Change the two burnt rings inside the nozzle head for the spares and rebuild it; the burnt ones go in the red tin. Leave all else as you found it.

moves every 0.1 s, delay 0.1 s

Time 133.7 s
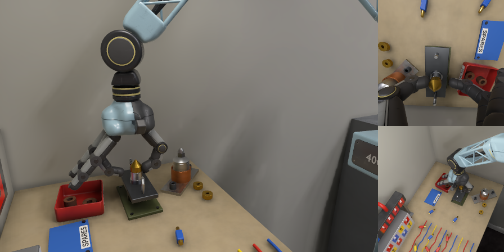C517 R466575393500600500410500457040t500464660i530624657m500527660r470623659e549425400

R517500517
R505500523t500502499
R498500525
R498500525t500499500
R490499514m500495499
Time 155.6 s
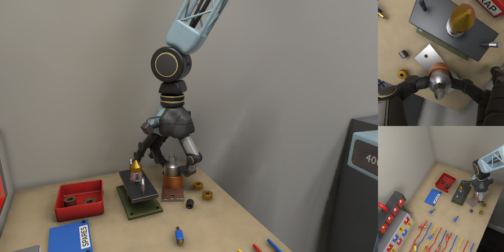C517 R489582414500600500423500563038t500466658i530614665m500527659r470613666e556419398

Ri500492505r500492505
Ri500492505r500492505
R499496500i500492505r500492504
R499493500i500491504r500492504
R499489500
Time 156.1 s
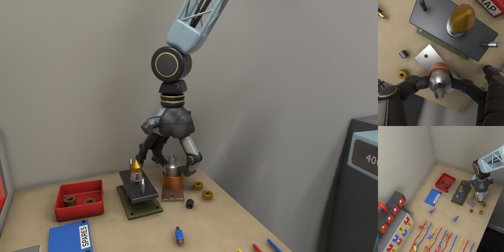C517 R489582414500600500423500563038t500467658i530602673m500528659r470601673e556419398

R500486500i500495502m500468481r500496502
R501489500
R501490500
hold
R500495500
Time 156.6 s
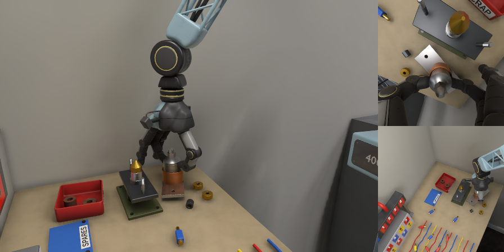C517 R489579414500600500423500563038t500467659i530595676m500528660r470595676e558417397

hold
hold
R500492500
R500487499
R499478499
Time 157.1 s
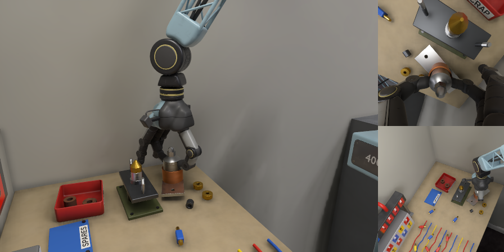C517 R489578414500600500423500563038t500467659i530595676m500528660r470595676e559417397

R498470497500498500500
R493462493500496501500
R488460489500493500500
R481462485500490500500
R477467482500489500500
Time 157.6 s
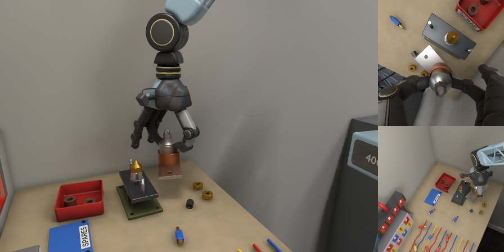C517 R486563411500600500419500559038t500467659i530595676m500528660r470595676e566412393

R474472479500487500500
R474477479500487500500
R476483481500488500500
R480488483500490500500
R484496487500492500500
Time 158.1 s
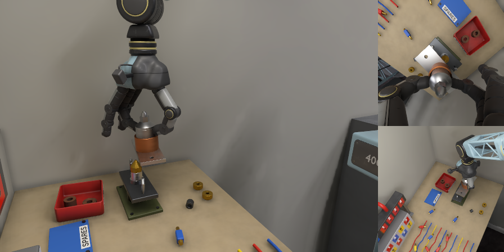C517 R473551401500600501408500540038t500467659i530595676m500528660r470595676e565411389

R489503491499494500500e490507505
R494510496e491507507
R498513499500499501500
R501510499
R501506499
